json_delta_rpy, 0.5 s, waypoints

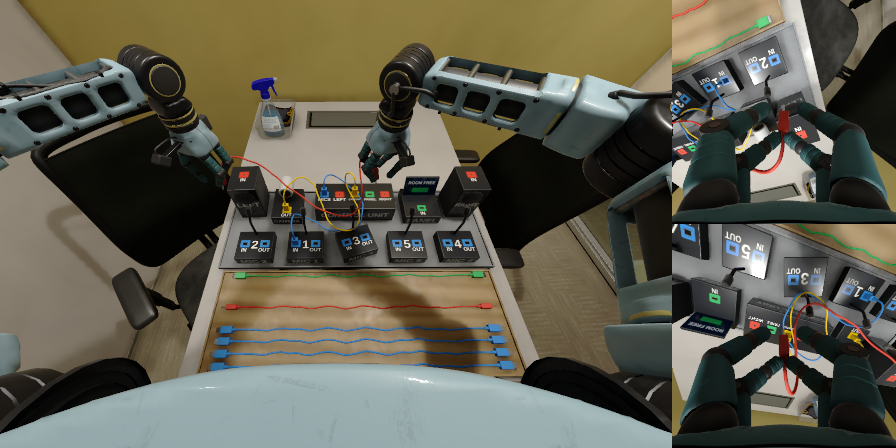R 535 -102 281, 9 3 -100, -30 95 1, 26, tips 19 -21 131, 19 21 131, -19 9 129, -19 -8 129. L 522 283 280, 1 -1 -100, 36 93 0, 26, tips 19 21 131, 19 -21 131, -19 -9 130, -19 8 130. Base. Head 0 57. Camera 124 1 686, 54 0 -84, 0 -100 0

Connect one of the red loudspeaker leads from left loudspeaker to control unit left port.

{"right": {"position": {"x": 65.8, "y": 84.8, "z": -58.8}, "rotation": {"roll": 6.2, "pitch": -16.7, "yaw": -18.0}, "index": {"index_x": 0.0, "index_y": 0.0, "index_z": -0.1}, "middle": {"middle_x": 0.0, "middle_y": -22.8, "middle_z": -13.9}, "ring": {"ring_x": 0.0, "ring_y": 22.9, "ring_z": -13.9}}, "left": {"position": {"x": 87.0, "y": 3.3, "z": -29.1}, "rotation": {"roll": -6.7, "pitch": -17.6, "yaw": 20.1}, "thumb": {"thumb_x": 0.0, "thumb_y": -0.8, "thumb_z": -0.5}, "index": {"index_x": 0.0, "index_y": 0.3, "index_z": 0.4}, "middle": {"middle_x": 0.0, "middle_y": 23.9, "middle_z": -13.8}, "ring": {"ring_x": 0.0, "ring_y": -23.6, "ring_z": -13.9}}, "base": {"forward": 0.1, "left": 0.1, "turn_left": 0.0}}
